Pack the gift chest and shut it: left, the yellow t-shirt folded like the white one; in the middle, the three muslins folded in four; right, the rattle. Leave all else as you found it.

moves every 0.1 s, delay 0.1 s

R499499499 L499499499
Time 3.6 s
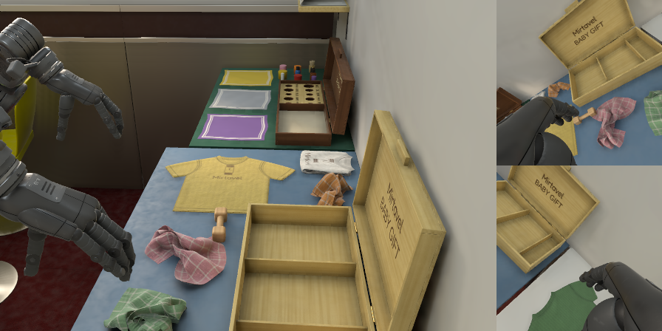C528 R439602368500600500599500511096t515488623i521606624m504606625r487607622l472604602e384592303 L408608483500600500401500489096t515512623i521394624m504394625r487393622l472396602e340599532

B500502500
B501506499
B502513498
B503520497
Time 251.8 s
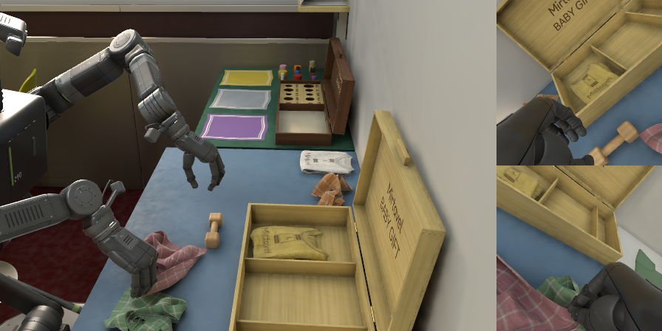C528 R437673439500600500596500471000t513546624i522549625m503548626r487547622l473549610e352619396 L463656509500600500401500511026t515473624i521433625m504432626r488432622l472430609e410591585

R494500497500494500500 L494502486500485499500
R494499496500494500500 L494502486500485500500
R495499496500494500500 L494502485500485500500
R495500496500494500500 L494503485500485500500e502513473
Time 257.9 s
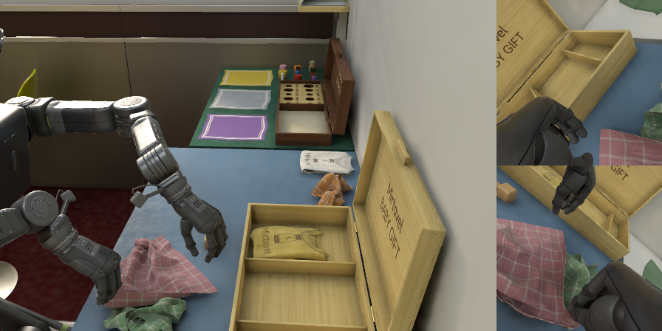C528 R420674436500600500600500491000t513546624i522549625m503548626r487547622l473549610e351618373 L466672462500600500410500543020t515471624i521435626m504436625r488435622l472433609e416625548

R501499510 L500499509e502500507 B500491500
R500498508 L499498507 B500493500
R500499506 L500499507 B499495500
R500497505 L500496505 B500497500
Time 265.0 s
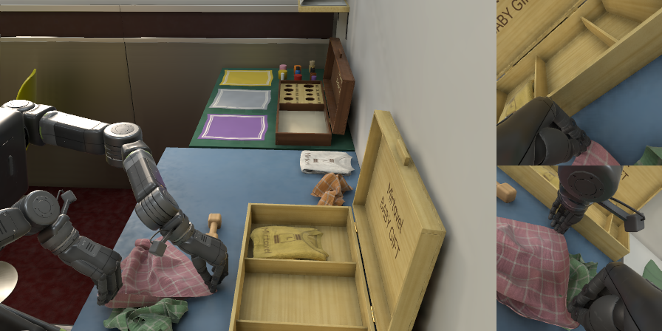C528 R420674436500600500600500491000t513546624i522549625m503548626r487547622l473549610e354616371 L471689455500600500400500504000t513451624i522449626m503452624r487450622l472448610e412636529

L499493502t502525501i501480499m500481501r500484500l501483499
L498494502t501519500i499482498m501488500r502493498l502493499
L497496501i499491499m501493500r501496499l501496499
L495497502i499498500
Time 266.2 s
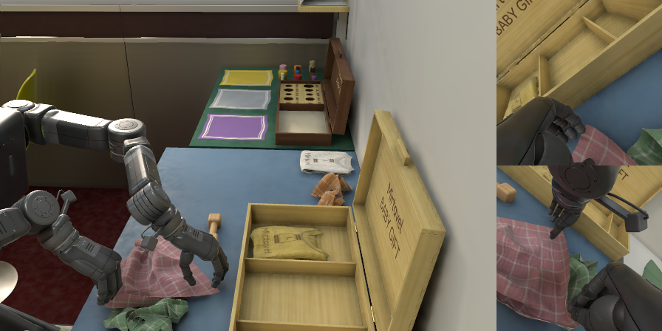C528 R420674436500600500600500491000t513546624i522549625m503548626r487547622l473549610e354616371 L467687457500600500400500504035t515478624i521428625m504428625r487427622l472426609e414635534

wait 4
L498500501
L498502500
L498505499500500501500
L498506498
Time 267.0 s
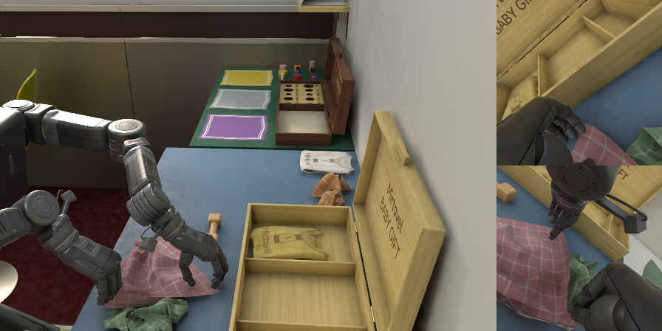C528 R420674436500600500600500491000t513546624i522549625m503548626r487547622l473549610e354616371 L466689457500600500400500504035t515478624i521428625m504428625r487427622l472426609e414636533

L497506499
L497505500
hold
L498504500m500499500
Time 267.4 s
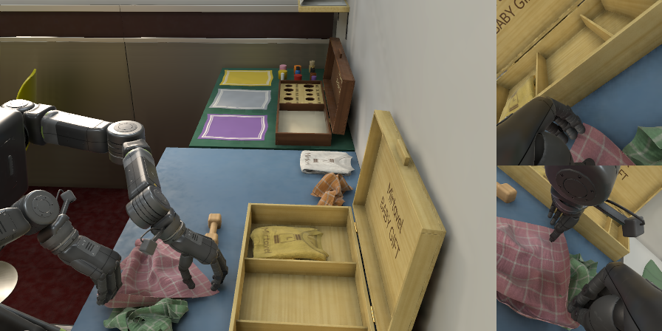C528 R420674436500600500600500491000t513546624i522549625m503548626r487547622l473549610e354616371 L466689457501600500400501504035t515478624i521428625m504428625r487427622l472426609e413636533

L498503500
hold
hold
Lt500501501
Li501499501m500500501
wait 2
L498503501t500495500i500505500m500505500r500506499l501506500
Lt500494500i500506500m500506500
L498502501t500493500i500507500m500506500r500506500l500505500
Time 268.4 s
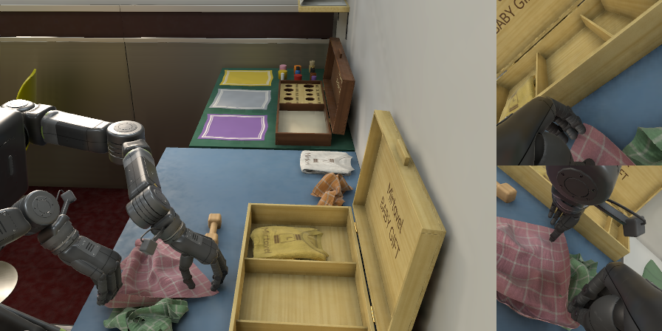C528 R420674436500600500600500491000t513546624i522549625m503548626r487547622l473549610e354616371 L466689456500600500400500504031t515476625i521430626m504431626r487431622l472429609e413636533

Lt501493500i500507500m500506500r500505500l500505500
Lt501494500i500507500m500506500r500505500l500505500
Lt500493500i500507500m500506500r500505500l500505500
Lt500493499i500507499m500506499r500505500l500505500
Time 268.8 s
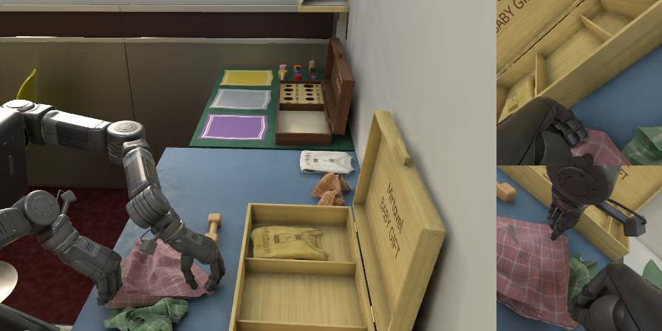C528 R420674436500600500600500491000t513546624i522549625m503548626r487547622l473549610e354616371 L466689456500600500400500504016t515470625i521439626m504439626r487437621l472436609e413636533

Lt500492499i500507500m500506500r500505500l500505500
Lt500492499i500506500m500505500r500505500l500505500
Li500506500m500505500r500505500l500505500
Lt500495500i500506499m500505500r500505500l500505500
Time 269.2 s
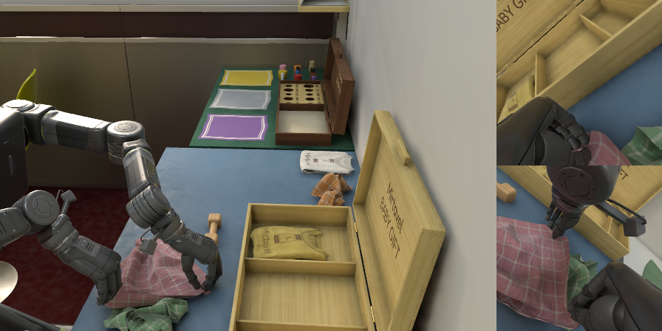C528 R420674436500600500600500491000t513546624i522549625m503548626r487547622l473549610e354616371 L466689456500600500400500504002t515463625i521447626m504445626r487443622l472441609e413636533

Lt500494500m500506500r500505500l500505500
Lt500498499i500505498m500506499r500505500l500505500
Lt501486495i499509497m500504498r500505500l501505500
Lt502473489i498515494m501507496
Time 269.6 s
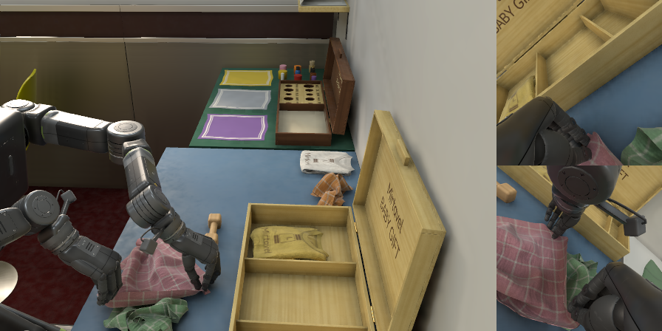C528 R420674436500600500600500491000t513546624i522549625m503548626r487547622l473549610e354616371 L466689457500600500400500504000t515463626i522449626m504449626r487449622l472448609e413636533

Lt504462482i497520491m501509495
Li497519491l500501500
hold
Li497519491
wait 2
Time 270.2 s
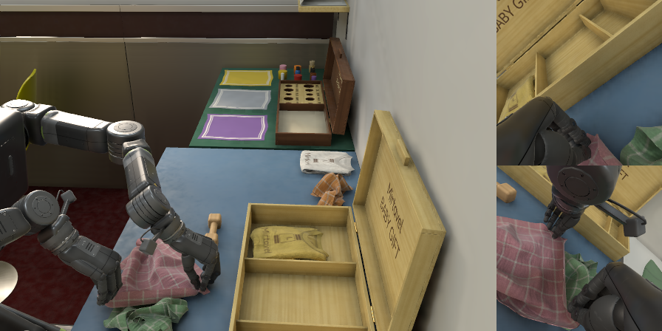C528 R420674436500600500600500491000t513546624i522549625m503548626r487547622l473549610e354616371 L466689456500600500400500504000t515462625i521451625m503448626r487453622l472451609e413636532

hold
hold
hold
hold
hold
L499503501
hold
L499502501
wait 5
R500496501 L499497502
R500492502 L498491502
R500487502 L498481503500502500500
R500483503 L497473504500503499500
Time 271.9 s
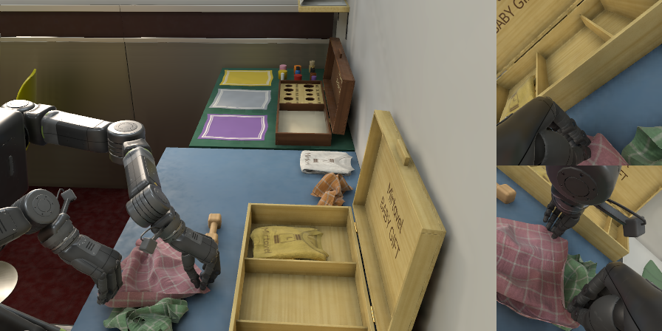C528 R420672436500600500600500491000t513546624i522549625m503548626r487547622l473549610e354615371 L466687457499600500400499504000t515461625i521451625m503448626r487453622l472451609e414634533

R500480504 L496467507500505499500
R500478506 L494464509500507500500
R500476507 L494462514500509501500e504480522
R500476508 L493463519500511500500e505480527
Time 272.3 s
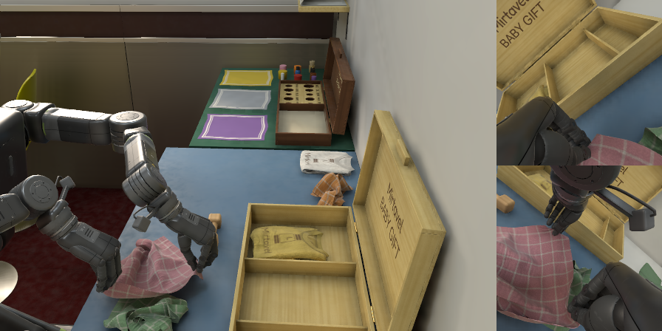C528 R420664437500600500600500491000t513546624i522549625m503548626r487547622l473549610e355611372 L464673459500600500401500513000t515461625i521451625m503448626r487453622l472451609e416627540

R500476508 L491464523500512500500
R500477509 L489466525500512500500
R500477510 L489468527500511500500
R500478511 L488470528500510501500m502512494
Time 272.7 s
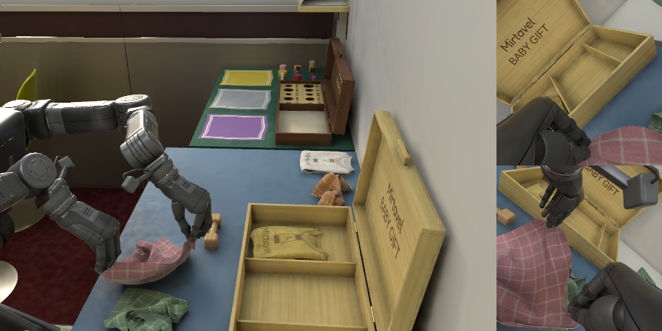C528 R421655440500600500600500491000t513546624i522549625m503548626r487547622l473549610e357607374 L460659469501600500404501529000t514461625i521452625m503447627r487453622l472451609e417621554

R500478512e506485508 L488472528500507501500
R500479512500499500500e505485508 L487473528500504500500
R500478513500497500500 L485475529500503500500
R499478515500496500500 L483475529
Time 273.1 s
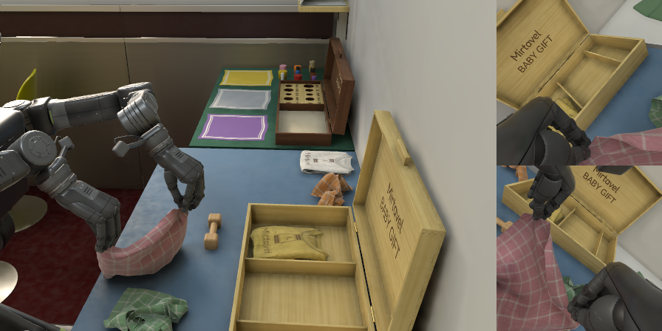C528 R421647444500600500600500492000t513546624i522549625m503548626r487547622l473549610e358602377 L456649479500600500407500538000t515461625i521452625m506447627r487453622l472451609e416618564

R498478517500495500500 L482476530500502501500e493488529
R497478519500493500500 L481477531
R497479519500492500500 L479478532500502500500
R496481519500491500500 L478480533
